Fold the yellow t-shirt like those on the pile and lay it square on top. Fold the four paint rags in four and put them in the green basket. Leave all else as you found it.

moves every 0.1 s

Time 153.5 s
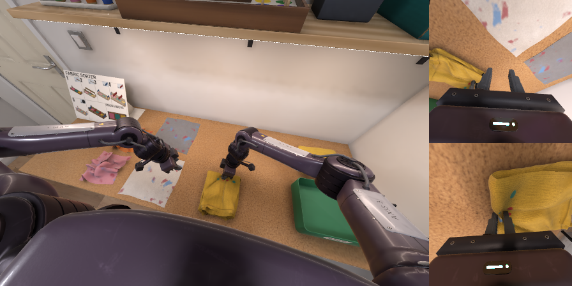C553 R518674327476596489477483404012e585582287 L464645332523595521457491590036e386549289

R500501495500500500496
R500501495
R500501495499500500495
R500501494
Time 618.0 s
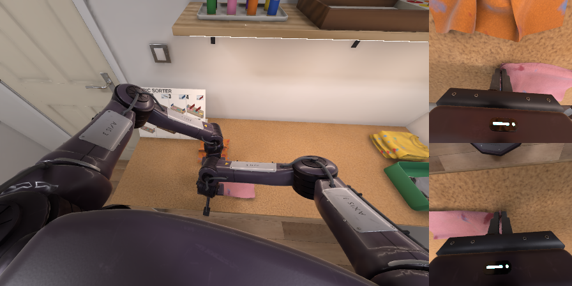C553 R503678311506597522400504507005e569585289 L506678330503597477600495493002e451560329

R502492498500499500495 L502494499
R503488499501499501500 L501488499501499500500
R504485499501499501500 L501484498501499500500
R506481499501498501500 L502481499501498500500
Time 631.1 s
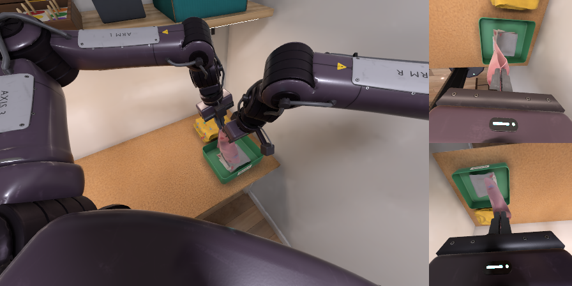C553 R521597331484594530413500451002e601524283 L512600348523597501585479548002e427525322

R490504508 L490507508
R491508507 L492510508
R493511507 L493512507
R495512505 L494513505
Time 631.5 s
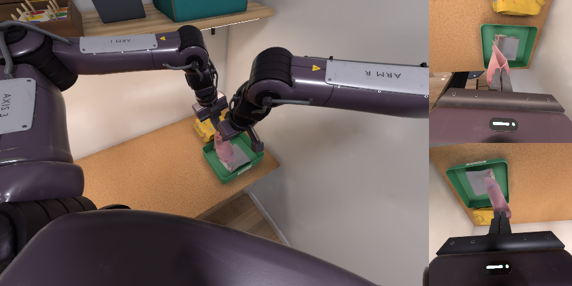C553 R517601335484594529413500451002e596525286 L508605351523597501585479548002e425527321

R496511503 L495511503
R497509502e496503503 L497509501
R498505501 L498506501
R499502499 L499503500
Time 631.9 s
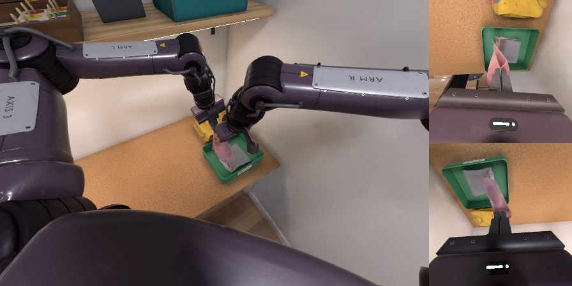C553 R516605336484594530413500451002e594527288 L507608353523597501585479547002e424529321

R500501499 L500501499
hold
hold
hold
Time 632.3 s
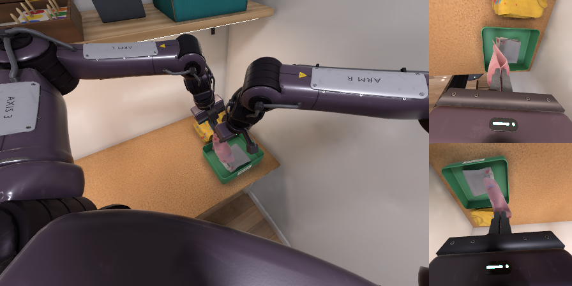C553 R516605337484594530413500451002e594527288 L507609353523597501585479548002e424530322

hold
hold
hold
hold
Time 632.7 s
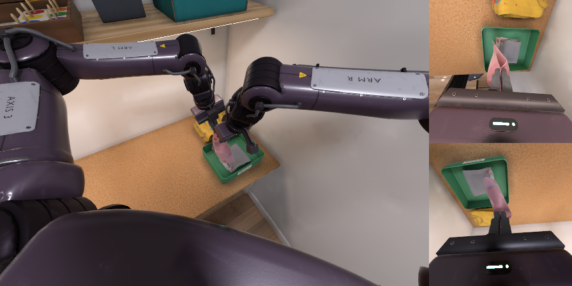C553 R516605336484594530413500451002e594527288 L507608353523597501585479548002e424530322

hold
hold
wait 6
R501499498
R501498497
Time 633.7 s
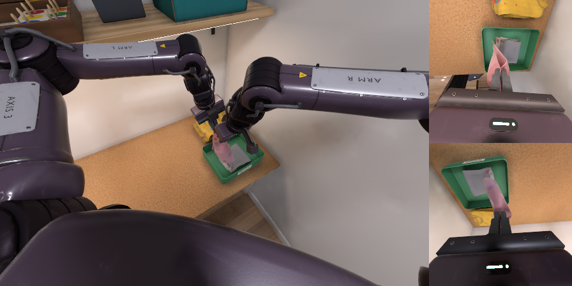C553 R516605336484594530413500451002e594527288 L507608353523597501585479548002e424530322

R501498497
R502497497 L500500500
R502497496
R502497496
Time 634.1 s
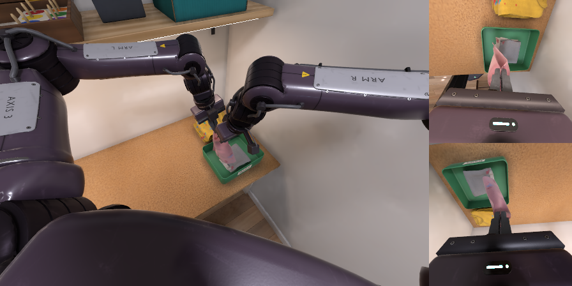C553 R516605336484594530413500451002e595527288 L507609353523597501585479548002e424530322

hold
R501498497
hold
hold
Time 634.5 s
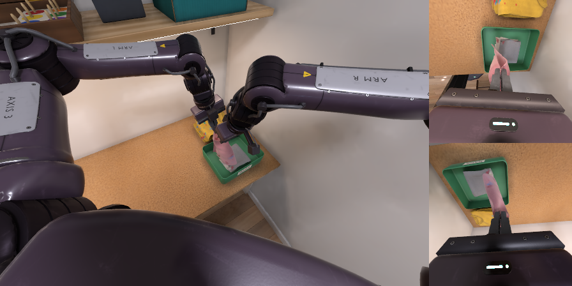C553 R516604335484594530413500451002e595526287 L507609353523597501585479547002e424530322

hold
hold
hold
hold
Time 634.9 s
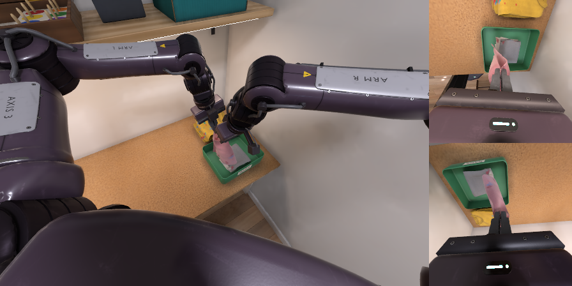C553 R516604335484594530413500451002e595526287 L507609353523597501585479547002e424530322

hold
hold
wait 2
R501500497 L499500499
R499501497 L498502499
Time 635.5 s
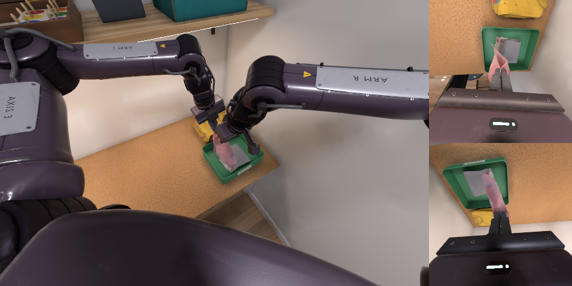C553 R516604335484594530413500451002e595526287 L507609353523597501585479547002e423530322

R497504497 L496504498
R496506496 L494506498
R495508496 L494508498e499501500
R496510497 L495510497
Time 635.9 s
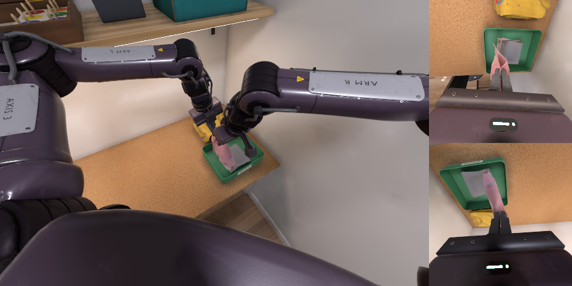C553 R514607335484594530413500451002e593528289 L504611352523597501585479548002e422531321

R498512498 L498512498
R501513499 L501514500
R507514502 L506514503
R513514504 L512514505
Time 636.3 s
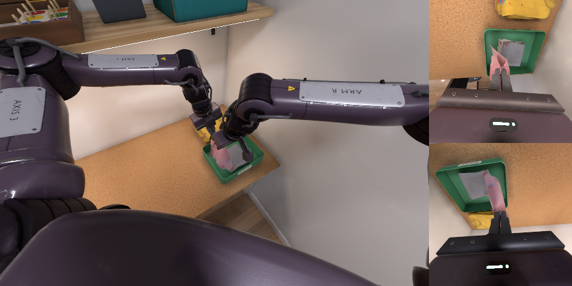C553 R515613335484594530413500451002e594531290 L505618353523597501585479548002e423533322

R518514507 L517514508
R522515509 L520514510
R522514510 L521514511
R522513510e510505495 L521514511
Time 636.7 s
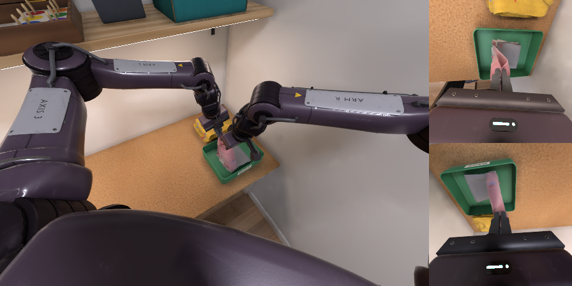C553 R523620340484594530413500451002e598535288 L513624357523597501586479548002e432536326

R520513509501500499500 L519513510501500499500
R519513508502500498500 L517513509501500498500
R519513508502501498500 L517512509502500498500
R519512509502501497500 L518512509
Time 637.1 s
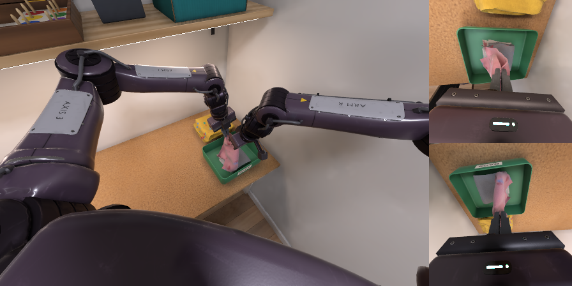C553 R531626344486594531413503451002e602537286 L521630362525597501585477547002e440540328

R519512509502500497500 L518512510502500499500
R519512509501500497500 L518512509502500498500
R519512508501500497500 L517511509502500498500
R519512508502500497500 L517511509502500498500
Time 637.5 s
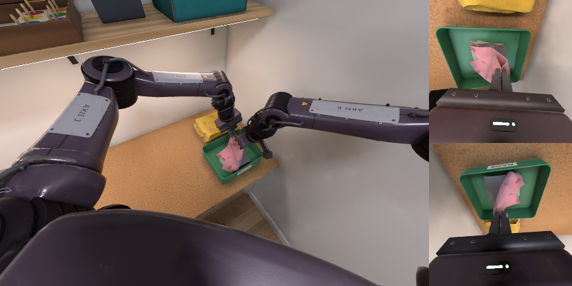C553 R539632349490594533413508452002e603540285 L529636366527596503585474547002e448544329

R518511508502500497500 L516511509502500498500
R517511508502500497500e499502501 L516511509502500497500
R517511508502500496500 L516511509502500497500
R517511509502500496500 L515511508502500497500
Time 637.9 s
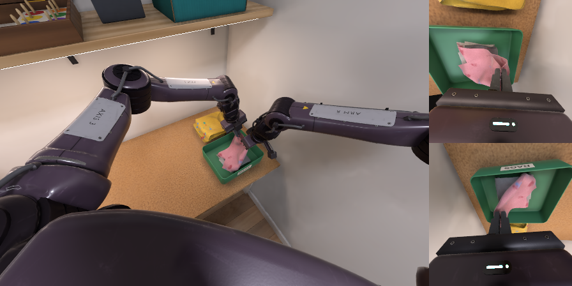C553 R547637353494593536413513452002e603541285 L537641371531595505584470546002e455548329

R517511508502500496500 L515510508502500497500
R517510508503500496500 L515510508502500497500
R517510508503500496500 L515510509502500498500
R516510508502500497500 L514510508502500498500
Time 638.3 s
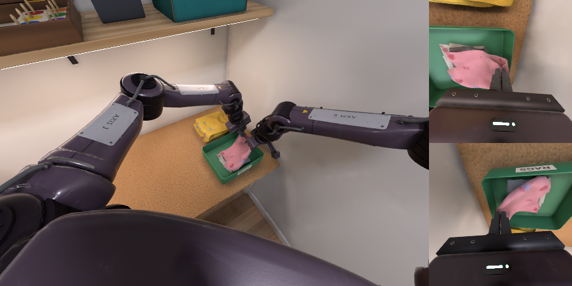C553 R554642357499592539414520452002e604543285 L544646375535594507582466545002e462553328

R515509508502500497500 L513508507502499497500
R514508507502501496500 L511508506502500497500
R510506505 L508506505502500498500
R507504503501500498500 L506504503
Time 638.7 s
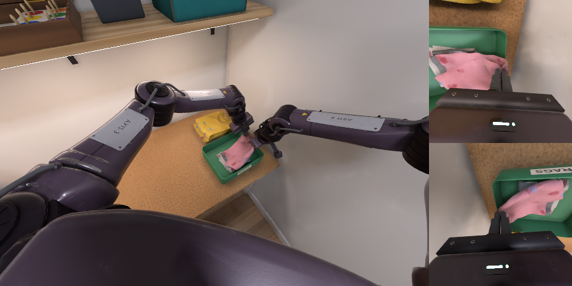C553 R560646361503591541415524453002e603545285 L549650378538592509581462545002e468557327

R505503502 L504502502501500499500
R503501500501500499500 L502501501
R501500499
hold
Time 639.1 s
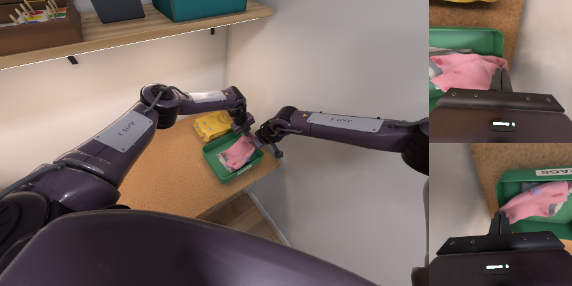C553 R561647362504591542416526453002e603546285 L551651379539592509581461545002e470558326

hold
hold
hold
R499497498 L498498498
R498495498 L497496498
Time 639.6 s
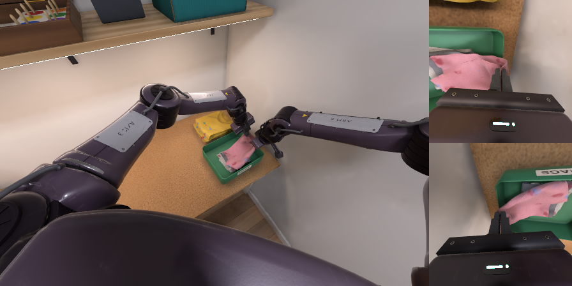C553 R561647361504591542416526453002e603546285 L551651379539592509581461545002e470558326

R497493497499500501500 L496493498
R495490496 L495490497500500501500
R493487494499500502500e498493502 L493487495499500502500
R491484493499500502500 L490485494499500502500e497486503
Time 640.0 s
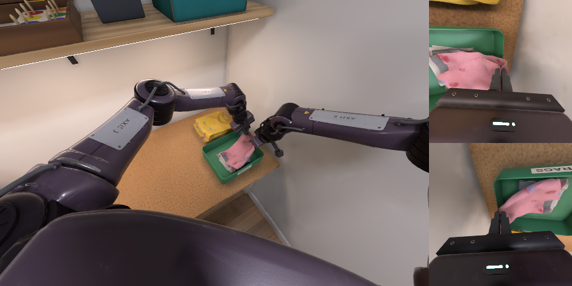C553 R559643360502591541415523453002e604543285 L549647378538592509581463545002e467555327

R490481492498500503500 L489482492499500502500e493484502
R488480491498500503500 L488480492499500503500e494487502
R487479491498500503500 L487481492498500503500
R487479491498500503500 L487480491498500503500
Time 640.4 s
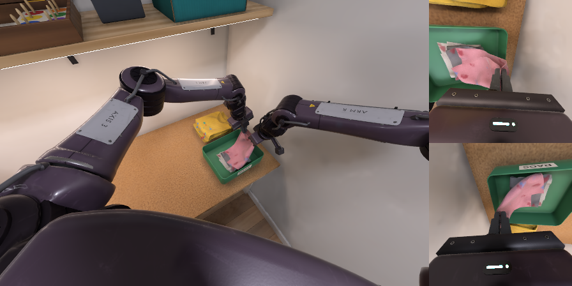C553 R554635357498592538414518452002e605539284 L545639375534594507582466546002e462548329

R487479491498500503500 L486480491499500503500
R486480490498500503500 L486480491499500503500
R486479489498500503500 L486479490
R486478489499500503500 L485479489499500502500
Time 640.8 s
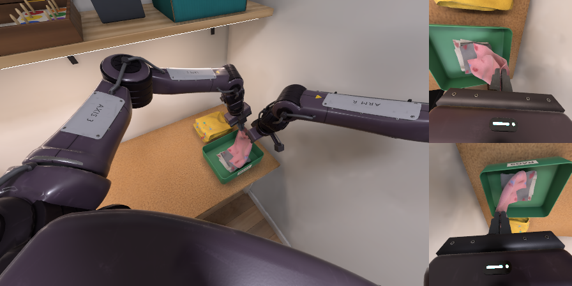C553 R549626354493593536413512452002e606536282 L539630371531595505583470546002e456542329

R484478488498500503500 L483479488499500503500
R484478488498500502500 L482479488499500503500
R483479487499500502500e495489501 L482479487498500502500
R483479486499500502500 L482479487498500502500
